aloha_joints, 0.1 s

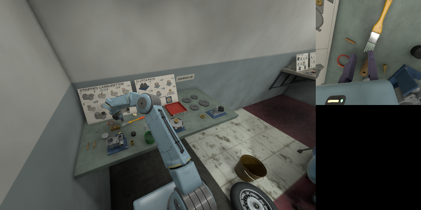R joints -1 59 39 69 -76 77 -101, 696 185 864, 18 -20 -96, -78 -63 -1, 28. Torso joints 464. Camera 20 151 1467, 74 -31 -60, -38 -92 0
[-0.025, 1.023, 0.689, 1.210, -1.325, 1.350, -1.759, 0.39, 0.464]

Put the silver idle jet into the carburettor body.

[-0.147, 0.999, 0.644, 1.268, -1.464, 1.227, -1.817, 0.39, 0.464]
